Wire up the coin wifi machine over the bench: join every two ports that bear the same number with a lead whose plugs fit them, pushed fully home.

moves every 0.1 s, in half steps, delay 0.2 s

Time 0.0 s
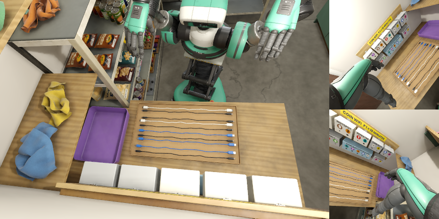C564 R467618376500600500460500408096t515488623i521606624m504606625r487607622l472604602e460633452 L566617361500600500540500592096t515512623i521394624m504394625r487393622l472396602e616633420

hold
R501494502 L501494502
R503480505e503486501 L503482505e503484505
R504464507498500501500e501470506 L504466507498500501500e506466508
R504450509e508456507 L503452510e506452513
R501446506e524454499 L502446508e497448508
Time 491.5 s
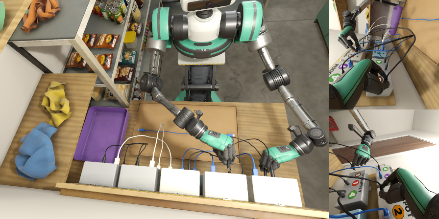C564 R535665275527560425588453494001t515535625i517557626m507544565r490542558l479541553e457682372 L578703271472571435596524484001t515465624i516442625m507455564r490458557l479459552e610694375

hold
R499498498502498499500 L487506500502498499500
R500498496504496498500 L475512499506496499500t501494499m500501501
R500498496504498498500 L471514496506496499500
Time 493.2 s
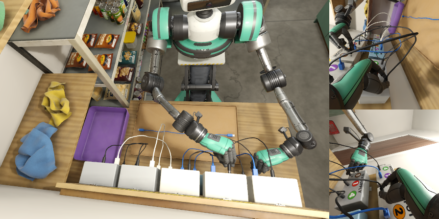C564 R535664272529563428588453495001t515535625i517557626m507544565r490542558l479541553e459679371 L571707270475575439597524489001t515465624i516442625m507456566r490458558l479459553e607695374

R499498494 L500498496
R499498494 L500500496
R499498494 L499498494
R499498494 L499498494
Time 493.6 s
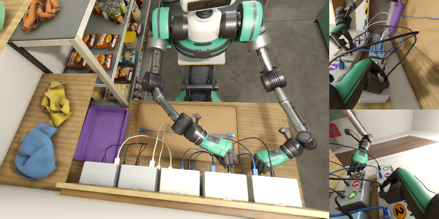C564 R535665271531564430588453496001t515535625i517557626m507544565r490542558l479541553e461678370 L571707269475575439597524489001t515465624i516442625m507456566r490458558l479459553e607695373

R498500492 L498500492
R498502492 L498500492t500493498i501507498
R498502492t501508498i501492497m500500501 Lt500491497i501508497m500499499r500500499
Rt501510498i501490497 L501502493t499490497i501509497m500499498l500499499
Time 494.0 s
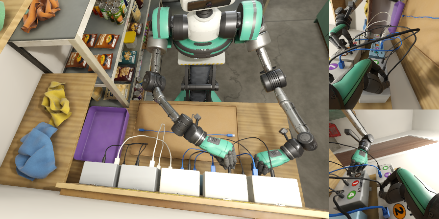C564 R535664270531564430588453496001t516535625i517557626m507544565r490542558l479541553e462677370 L571707268474575439597524488000t517465624i516442625m507456566r490458558l479459553e606693372

Rt500511497i501489496m500500499r500501499l500500499 Lt499489496i501511496r500499498
Rt500513496i501488496l500501499 Lt499488496i502512496m500500498l500499499
Rt500514495i502487495m500501498r499501498 Ll500500499
Rt500515495i503486495 Ll500500499
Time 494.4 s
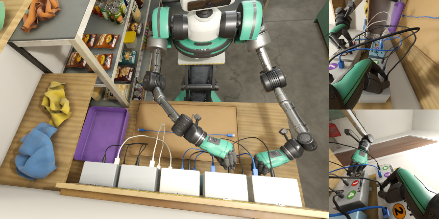C564 R535664270531564430588453496001t516535625i516557626m507544565r490542558l478541552e462677370 L571707268474575439597523488000t517464624i516442625m507455564r490457557l478459552e605693372

Rl500500499
Ri502486495m500500499 L500500496
R499502498 L499500498
R500502500 L501500502
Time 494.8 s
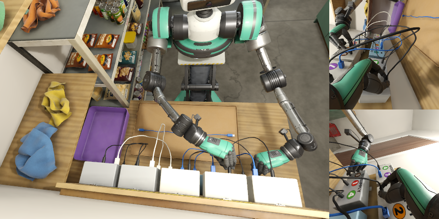C564 R535664270531564430588453496001t517535625i518556626m507545564r489543556l478542551e462677370 L571707268474575439597523488000t517464624i517442625m507455563r490457556l478458551e605693372

R500502500
R500500500 L500498500
Lt499492497i501509497
R501500497t500510497i501490496 L498498496t499493498i501508498
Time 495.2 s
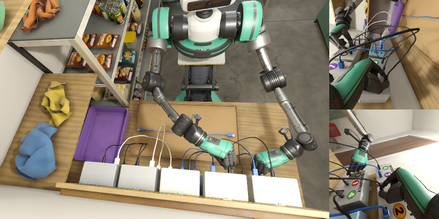C564 R535664270531564430588453496001t516535625i517557626m507545563r489543556l478542551e462677370 L571707268475575439597523489000t516464624i516442625m507455563r490457556l478458551e606694372

Rt499507498i500493498l501500501 Lt498495499i500506499m499500501l501500501
Rt499508498i500492498m499500501r500500501 Lt498494498i500506498r500501501
Rt499509497i501491497 Lt498493498i501508497
Rt500511497i502489496 Lt499491497i502509497
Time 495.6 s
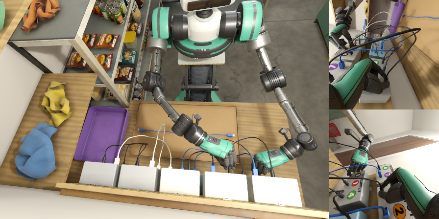C564 R535664270531564430588453496001t516535625i516557626m507545563r489543556l478542551e462677370 L571707269475575439597523489001t516464624i516442626m506455563r490457556l478458551e606693372

Rt500513496i502487495r500500499 Lt499489496i502511496r499499499
R499500498t500515495i502486495m500500499l500500499 L500500500t499488496i502512496m500500499l500500499
R498500501 L499500503t499488496
R499500503 Lt499490497i501511496
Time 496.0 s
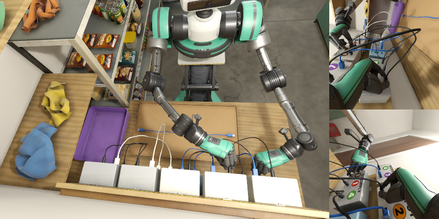C564 R535664270531564430588453496001t515535625i516556626m506545564r490543557l478542552e462677370 L571707268475575439597523489000t516464624i516442625m506455564r490457557l479459552e606693372

Rt500513496i502488496 L501500502t499494498i500507498
Rt500509497i502492497 Lt499495498i500506498m500500501r500500501l500500501
Rt500507498i501493498m500500501r500500501l501500501 Lm500500502r500501501
Rm500499502 Li501506498r500501502l501501502
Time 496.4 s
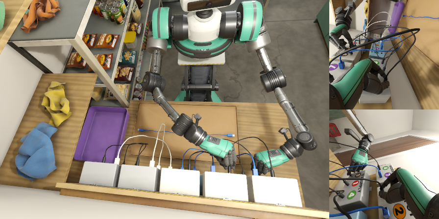C564 R535664271531564430588453496001t515535625i516557626m506545563r490543556l478542551e461677370 L571707269475575439597523489001t515464624i516442625m506455563r490457556l478459551e606694373

Rr500500502l501499502 Lt500494499m500500502
hold
hold
hold
